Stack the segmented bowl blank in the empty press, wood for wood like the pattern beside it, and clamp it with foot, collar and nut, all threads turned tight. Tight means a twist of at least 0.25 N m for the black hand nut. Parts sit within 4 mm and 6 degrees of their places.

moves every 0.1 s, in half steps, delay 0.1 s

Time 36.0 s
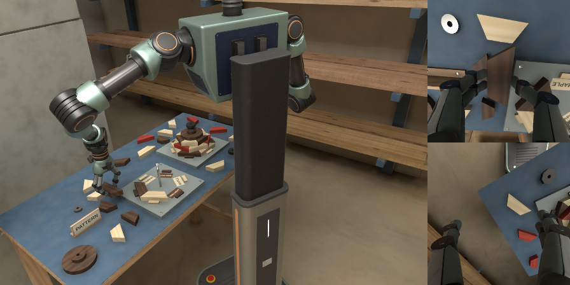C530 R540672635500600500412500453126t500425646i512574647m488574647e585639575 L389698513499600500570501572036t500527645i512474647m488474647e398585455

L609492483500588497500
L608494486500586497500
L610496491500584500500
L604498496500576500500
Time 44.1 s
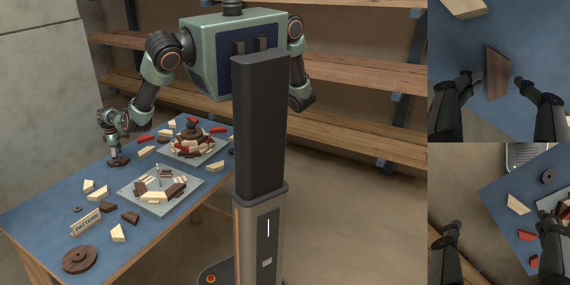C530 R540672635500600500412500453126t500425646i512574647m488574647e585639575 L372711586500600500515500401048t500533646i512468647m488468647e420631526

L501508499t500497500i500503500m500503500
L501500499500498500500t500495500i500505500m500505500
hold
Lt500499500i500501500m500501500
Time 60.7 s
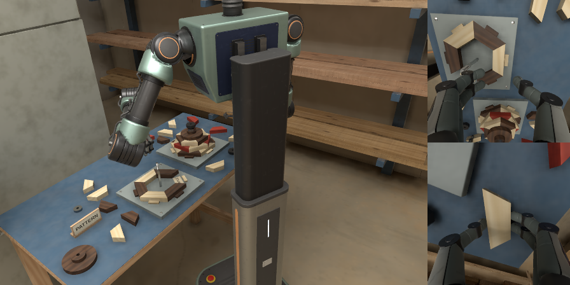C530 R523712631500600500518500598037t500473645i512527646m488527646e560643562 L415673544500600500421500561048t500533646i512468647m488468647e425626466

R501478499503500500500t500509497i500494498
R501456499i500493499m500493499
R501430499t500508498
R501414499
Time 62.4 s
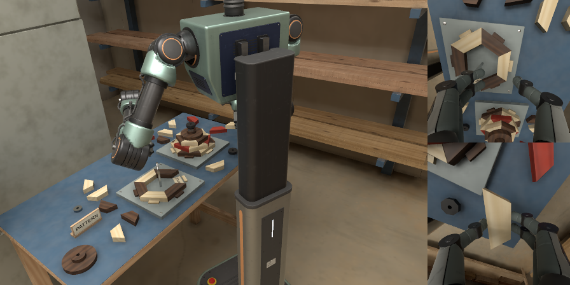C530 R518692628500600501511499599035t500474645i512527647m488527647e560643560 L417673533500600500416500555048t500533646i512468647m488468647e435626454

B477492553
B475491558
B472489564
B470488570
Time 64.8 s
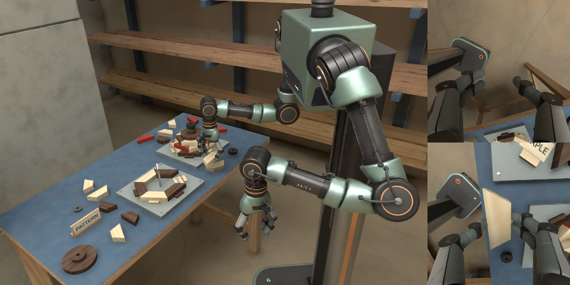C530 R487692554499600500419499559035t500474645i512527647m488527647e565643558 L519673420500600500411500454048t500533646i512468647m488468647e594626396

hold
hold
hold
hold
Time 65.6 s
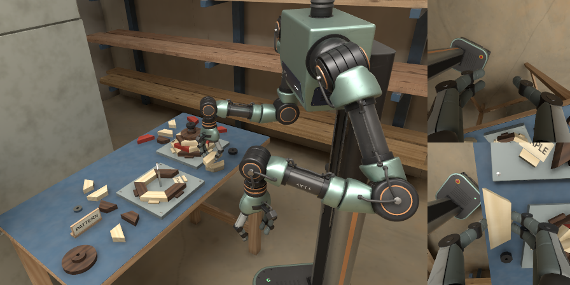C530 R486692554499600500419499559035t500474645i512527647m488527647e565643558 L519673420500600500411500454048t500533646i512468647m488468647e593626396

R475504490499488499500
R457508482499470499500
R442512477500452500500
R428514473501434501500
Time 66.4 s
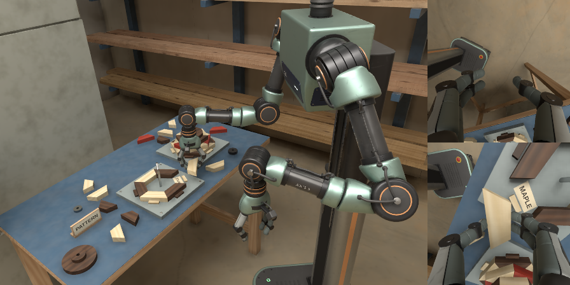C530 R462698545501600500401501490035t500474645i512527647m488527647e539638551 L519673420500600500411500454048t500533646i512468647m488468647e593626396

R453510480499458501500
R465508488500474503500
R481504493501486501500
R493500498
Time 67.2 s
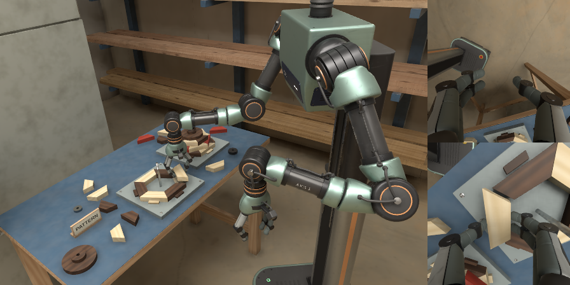C530 R451701541500600500408500461036t500473646i512526646m488526646e530633549 L519673420500600500411500454048t500533646i512468647m488468647e594626396

hold
hold
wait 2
R501498501497500500500
hold
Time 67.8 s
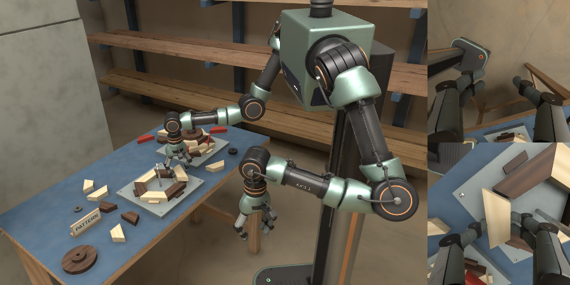C530 R451701541500600499408500461036t500473646i512526646m488526646e530633550 L519673420500600500411500454048t500533646i512468647m488468647e594626396

hold
hold
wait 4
R503506500501498501500
R503514500
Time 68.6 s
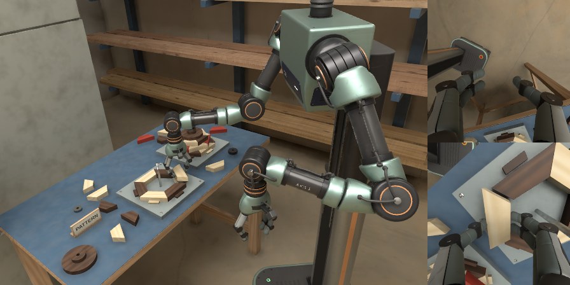C530 R451701541500600499408500461036t500473646i512526646m488526646e530633550 L519673420500600500411500454048t500533646i512468647m488468647e594626396

R499514499
R492510497
R492508497
R496508498
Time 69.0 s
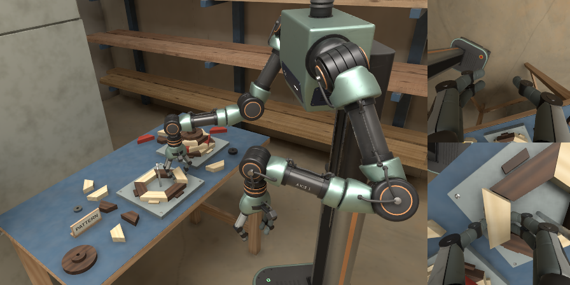C530 R450704540500600500408500461036t500473646i512526646m488526646e528632549 L519673420500600500411500454048t500533646i512468647m488468647e594626396

R499510501500500500500
R501512501
R501510501
R504506502
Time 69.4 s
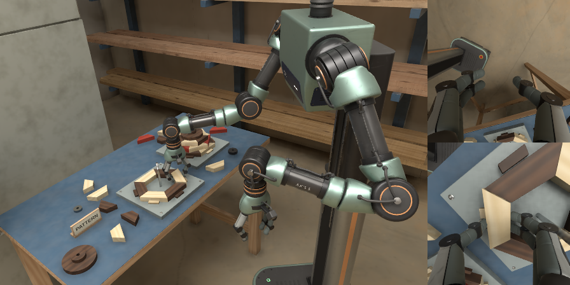C530 R449707540500600500408500461036t500473646i512526646m488526646e527632549 L519673420500600500411500454048t500533646i512468647m488468647e594626396

hold
hold
R501500501t500504499i500497499m500497499
Rt500499500i500499500m500499500
R501500501500500500500t500498500i500502500m500501500
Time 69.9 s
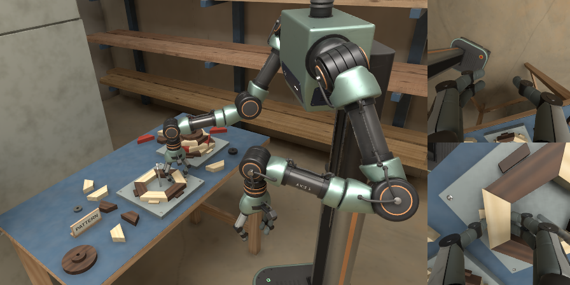C530 R449707540500600500408500461036t500473646i512526646m488526646e526631549 L519673420500600500411500454048t500533646i512468647m488468647e594626396

R504496502t500497500i500503500m500503500
R504482502t500496500i500504500m500504500
R504464504500502500500t500496500i500504500m500504500
R516446521500510500500
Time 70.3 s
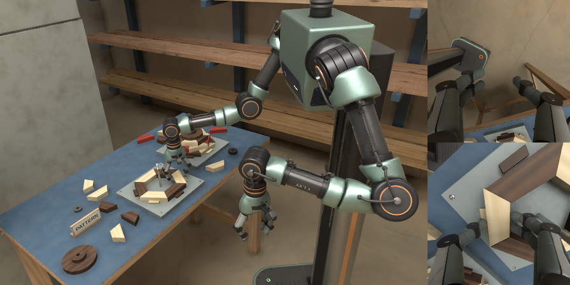C530 R450704540500600500408500461044t500469646i512530646m488530646e528632549 L519673420500600500411500454048t500533646i512468647m488468647e594626396

R532434541500520500500
R551436569500530500500
R566444589500538500500m500501500
R571456603500546500500
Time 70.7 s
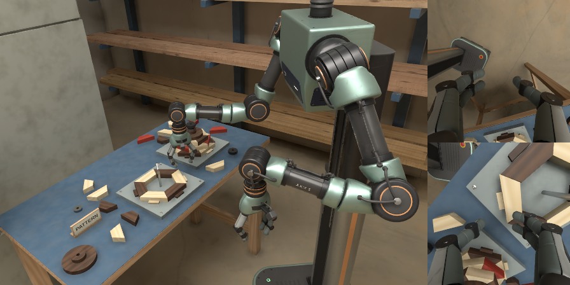C530 R460691553500600500402500481047t500467646i512531646m488531646e539638558 L519673420500600500411500454048t500533646i512468647m488468647e594626396

R572466610499552499500
R566476610499554499500
R564482614500558500500
R561490617500560500500
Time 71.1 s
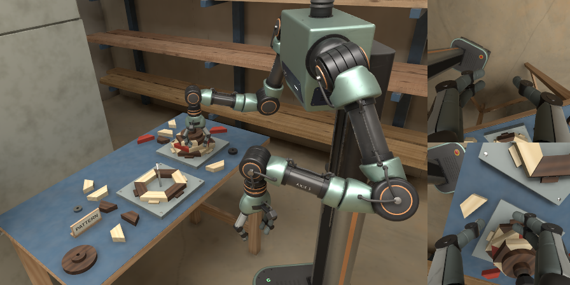C530 R474685578499600500403499522047t500467646i512531646m488532646e553639584 L519673420500600500411500454048t500533646i512468647m488468647e593626396

R558498619499562499500t500496500i500504500m500504500
R554504621499564499500
R548510623500564500500
R541516621500562500500
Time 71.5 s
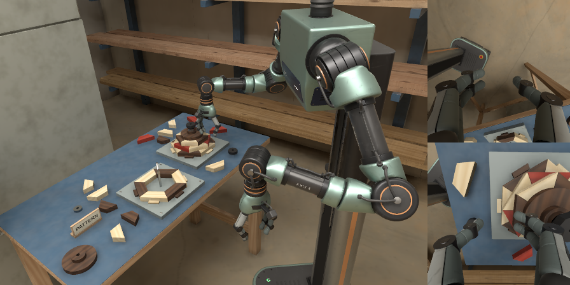C530 R486686604500600500424500565054t500464646i512535646m488535646e565623614 L519673420500600500411500454048t500533646i512468647m488468647e593626396

R534522620500560500500
R531526622500558500500
R526530622500554500500
R520534622501550501500
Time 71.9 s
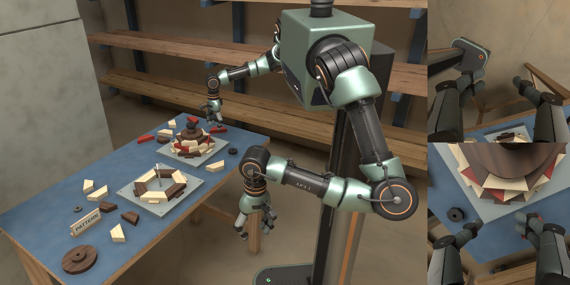C530 R493692631500600499459501591054t500464646i512535646m488535646e568608627 L519673420500600500411500454048t500533646i512468647m488468647e593626396

R515538618501544501500
R508534602503534500500
R505530584501526499500
R503522554500514500500
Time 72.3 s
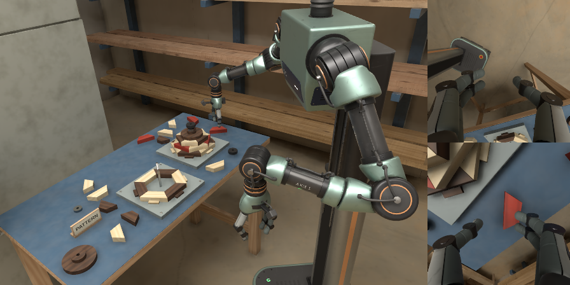C530 R495700654500600499486501599054t500464646i512535646m488535646e562610625 L519673420500600499411500454048t500533646i512468647m488468647e593626396

R502514533501506501500
R504506513503502500500
hold
hold
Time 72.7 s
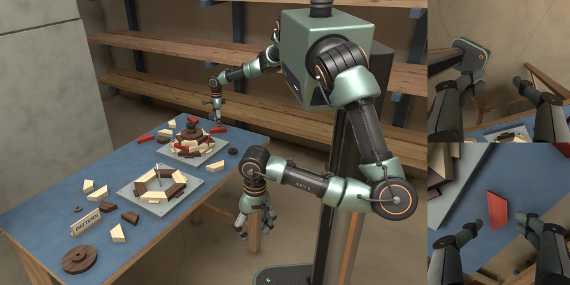C530 R495702659500600500489500599054t500464646i512535646m488535646e559612624 L519673420500600499411500454048t500533646i512468647m488468647e593626396

hold
hold
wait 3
R502496496
hold
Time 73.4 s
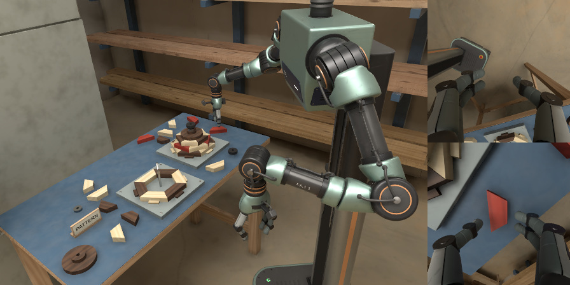C530 R495702659500600500489500599054t500464646i512535646m488535646e559612624 L519673420500600499411500454048t500533646i512468647m488468647e593626396

R501496499
hold
hold
R501510499500502500500
R499526499
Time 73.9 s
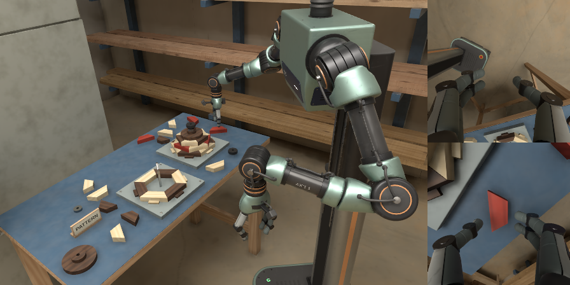C530 R495704658500600500490500599054t500464646i512535646m488535646e558612623 L519673420500600499411500454048t500533646i512468647m488468647e593626396

R497540497499502501500
R497544500t500504500i500496500m500496500
R500534500t500511500i500489500m500489500
R501520499t500504499i500498500m500498500
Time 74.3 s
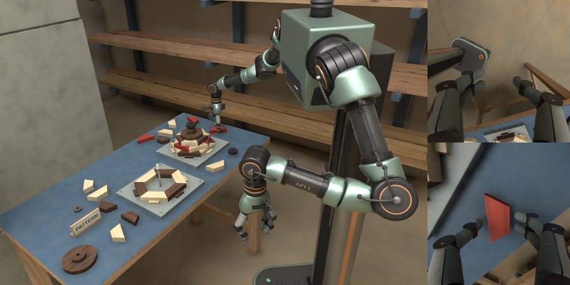C530 R494712658500600499490501600047t500467646i512532646m488532646e552617618 L519673420500600499411500454048t500533646i512468647m488468647e593626396

R501508499t500502500i500498500m500498500
R503500497t500501500i500499500m500499500
Rt500505500i500496500m500496500
Rt500503500i500497500m500497500
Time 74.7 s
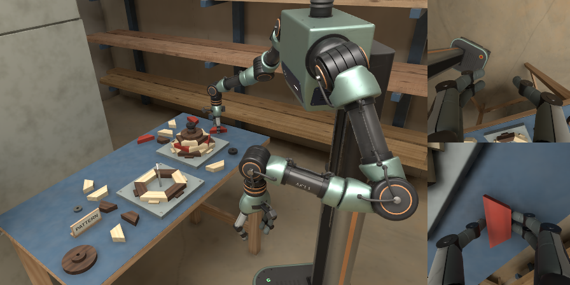C530 R494713658500600499490501600040t500471646i512529646m488529646e551617617 L519673420500600499411500454048t500533646i512468647m488468647e593626396

Rt500501500i500499500m500499500
Rt500503499i500498500m500498500
R501496499t500507498i500496499m500496499
R501480499501498501500t500509498i500494499m500494499
R503462497501496501500
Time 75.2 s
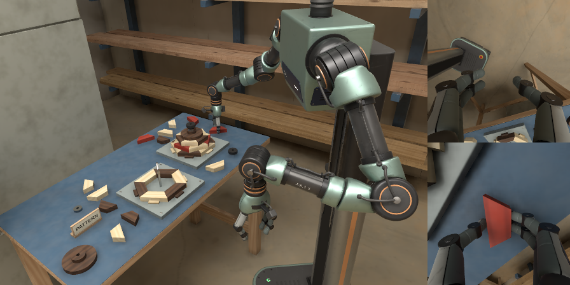C530 R494713658500600500490500599036t500474645i512527646m488528646e553617618 L519673420500600499411500454048t500533646i512468647m488468647e593626396

R508442479500486500500t500508498i500493498m500493498
R511428461500476500500i500492498m500492498
R508428431500462500500
R503434401500450500500i500493499m500493499
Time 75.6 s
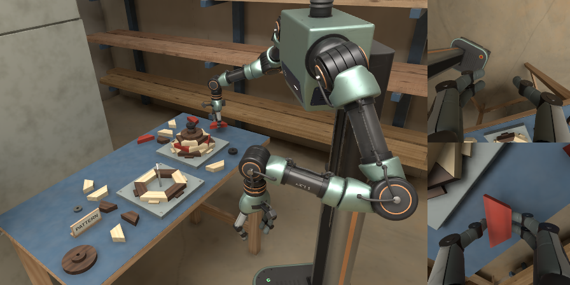C530 R495700652500600501476499597035t500474645i512527646m488527646e565608627 L519673420500600499411500454048t500533646i512468647m488468647e593626396

R492446383499442499500
R484458377499436499500
R474468378499432499500
R467474376500426500500
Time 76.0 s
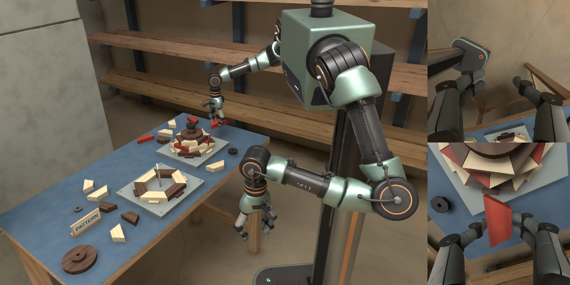C530 R493689627500600501435499576035t500474645i512527647m488527647e568609626 L519673420500600499411500454048t500533646i512468647m488468647e593626396

R460482380500424500500
R456488381499422499500
R451492385499424499500
R447496384500422500500
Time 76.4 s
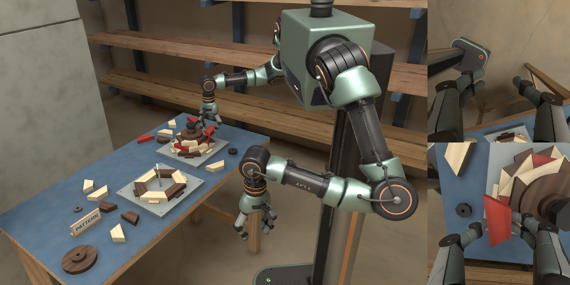C530 R483686601500600500404500528035t500474645i512527647m488527647e561629605 L519673420500600499411500454048t500533646i512468647m488468647e593626396

R443502388500424500500
R437506390500424500500
R431510393500426500500
R428516395500428500500
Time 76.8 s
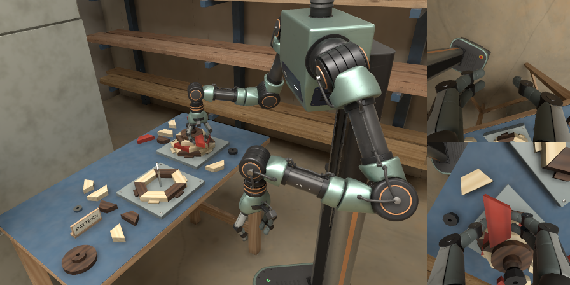C530 R469687577500600500404500471035t500474645i512527647m488527647e546639577 L519673420500600499411500454048t500533646i512468647m488468647e593626396

R423520402501434501500
R420524408501440501500
R425524419499452501500
R438522437499464501500
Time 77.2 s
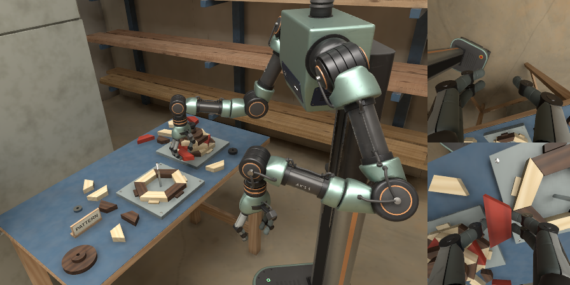C530 R452692555501600501428501431035t500474645i512527647m488527647e529634558 L519673420500600500411500454048t500533646i512468647m488468647e594626396

R456518459500478503500
R473512476499488501500
R488504489500494500500
hold
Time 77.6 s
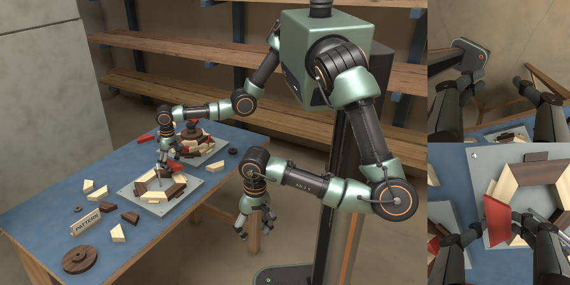C530 R442696547500600500440500420035t500474645i512527647m488527647e521628553 L519673420500600500411500454048t500533646i512468647m488468647e594626396

R501498501
hold
R501498501499500501500
hold
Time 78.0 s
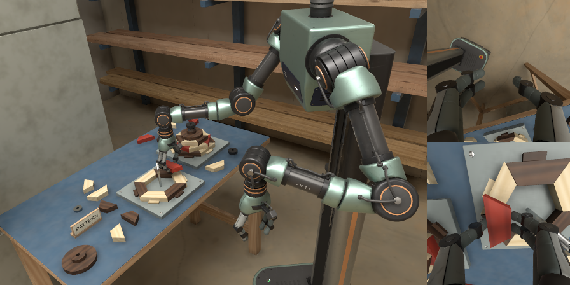C530 R442696546500600500440500420035t500474645i512527647m488527647e521628553 L519673420500600500411500454048t500533646i512468647m488468647e594626396

hold
R503504503
R504514504497502500500
R503520503
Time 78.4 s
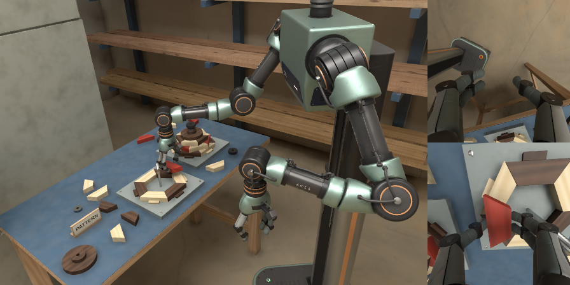C530 R442698547500600499439499420035t500474645i512527647m488527647e521629554 L519673420500600500411500454048t500533646i512468647m488468647e594626396

R499520499
R496516496
R497514494
R499510496
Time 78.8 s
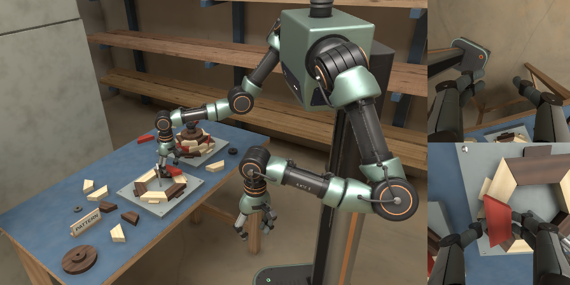C530 R441702546500600499439499421035t500474645i512527647m488527647e519627553 L519673420500600500411500454048t500533646i512468647m488468647e594626396

R499504499
hold
hold
hold
hold
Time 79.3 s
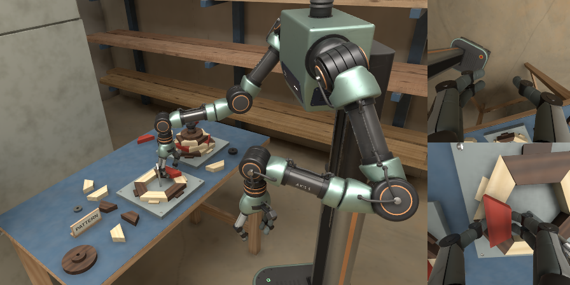C530 R441703545500600499439499421035t500474645i512527647m488527647e518626553 L519673420500600500411500454048t500533646i512468647m488468647e594626396

R504498502
R505500503
hold
R503498503
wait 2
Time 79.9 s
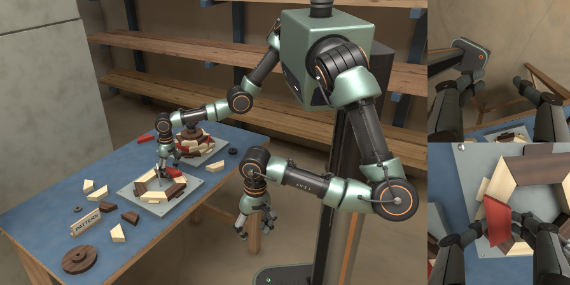C530 R441703546500600499439499421035t500474645i512527647m488527647e519627553 L519673420500600500411500454048t500533646i512468647m488468647e594626396

R501498501501500499500t500505499i500495499m500495499
Rt500501500i500499500m500499500
Rt500499500i500501500m500501500
R501496501t500498500i500503500m500503500
R503486500t500497500i500504500m500504500
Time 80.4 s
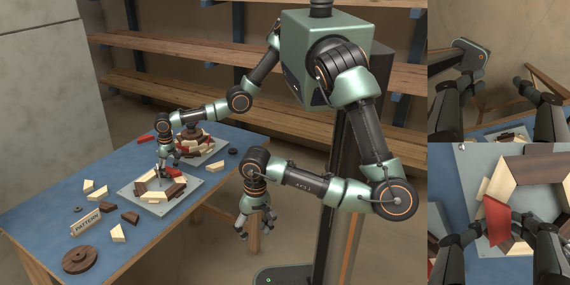C530 R441703546501600500439500421038t500472646i512528647m488528647e518626553 L519673420500600500411500454048t500533646i512468647m488468647e594626396

R501470501t500496500i500504500m500504500
R503446500t500496500
R503426500m500501500
R503420500t500498500
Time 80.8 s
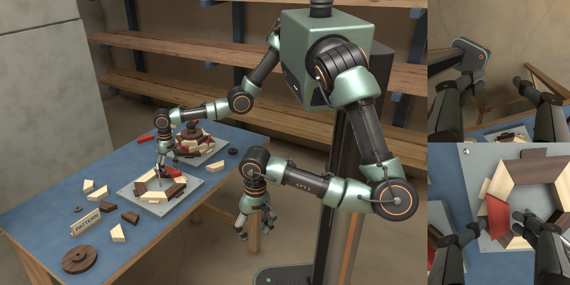C530 R441695546500600500439500421046t500468645i512532647m488532647e520628553 L519673420500600500411500454048t500533646i512468647m488468647e594626396

R503432503
R501452501
R501470501
R501486501
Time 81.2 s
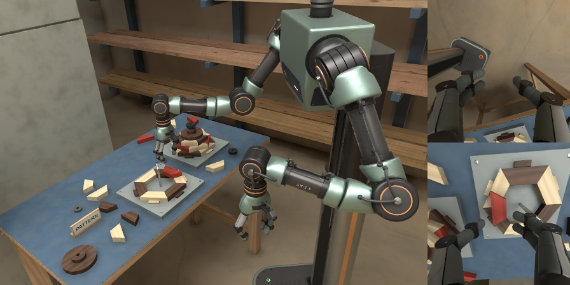C530 R441682546500600500439500421047t500467645i512532647m488532647e520628552 L519673420500600500411500454048t500533646i512468647m488468647e594626396

R501494501
hold
hold
B502497503
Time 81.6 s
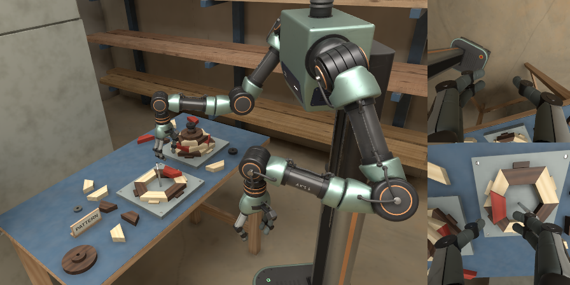C530 R441681546501600500439500421047t500467645i512532647m488532647e520628552 L519673420500600500411500454048t500533646i512468647m488468647e594626396

B507488512
B514475524
B521464535
B526455543
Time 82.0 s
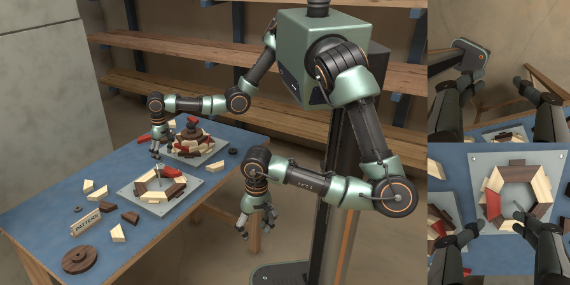C530 R433680544500600500445500417047t500467645i512532647m488532647e511628557 L519673423500600500414500449048t500533646i512468647m488468647e594627406

B529450547
B529451547
B527455545
B524461540
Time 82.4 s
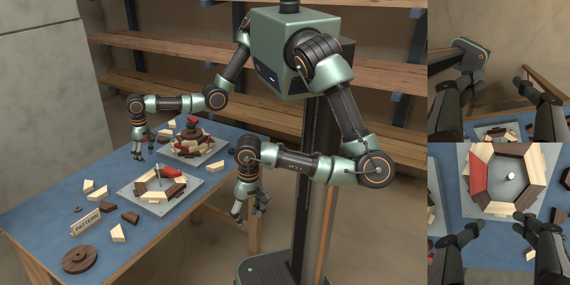C530 R413681544501600499457500410047t500467645i512532647m488532647e489628566 L515672437500600499423500437048t500533646i512468647m488468647e594626428

B517471530
B510482518
hold
hold
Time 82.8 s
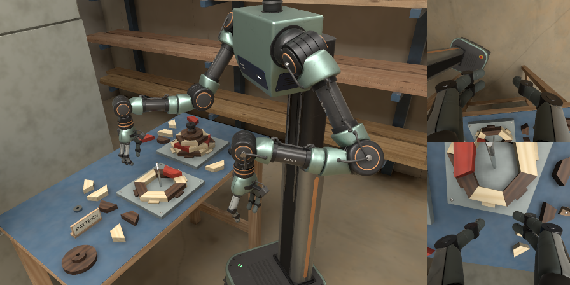C530 R405681541501600500463500407047t500467645i512532647m488532647e480628568 L514673441501600499427500432048t500533646i512468647m488468647e593626437

hold
hold
hold
hold
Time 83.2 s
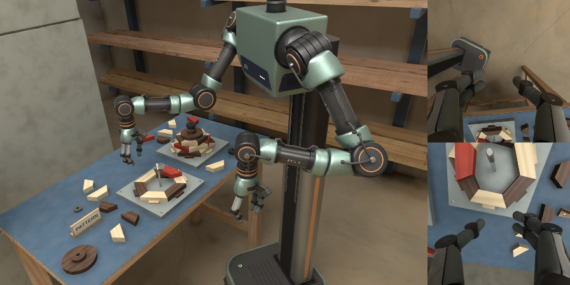C530 R407680540501600500463500407047t500467645i512532647m488532647e480628568 L515673440500600500426500432048t500533646i512468647m488468647e593626437

hold
hold
hold
hold
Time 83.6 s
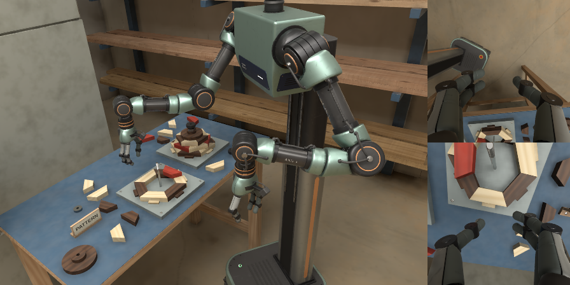C530 R406681541501600500463500407047t500467645i512532647m488532647e480628568 L514673440500600500426500432048t500533646i512468647m488468647e593626437

R506500519t500496500i500504500m500504500
R507506544
R512514580i500503500
R516518611
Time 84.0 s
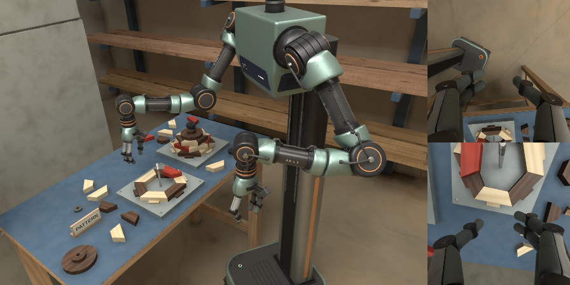C530 R408682550501600500463500407054t500464645i512535647m488535647e483631575 L514673440500600500426500432048t500533646i512468647m488468647e593626437

R521520626500502500500
R524520629
R524520626
R524522629
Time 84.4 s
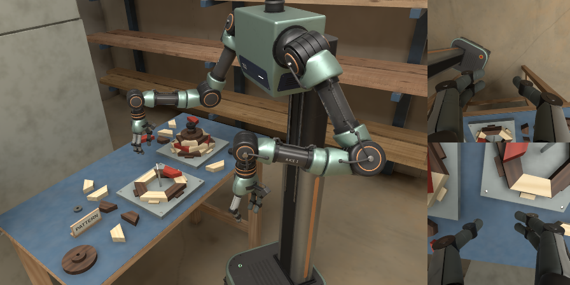C530 R413688581501600500462500408054t500463645i512535647m488535647e489635598 L514673441500600500426500432048t500533646i512468647m488468647e593626437

R524522626500502500500
R523522627
R521520626
R523520627
